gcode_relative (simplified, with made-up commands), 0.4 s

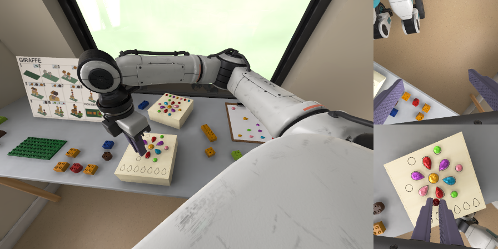R 407 -63 114, 0 -1 -100, -96 -29 0, 13. L 344 290 299, 0 0 -100, 0 100 0, 128. Base. Head -37 46. Camera 134 -49 468, 55 -42 -72, -61 -80 0

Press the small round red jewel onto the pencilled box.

T1 G91 G1 X3.2 Y15.3 Z-9.5 A0.0 B0.0 C0.0 S0.0
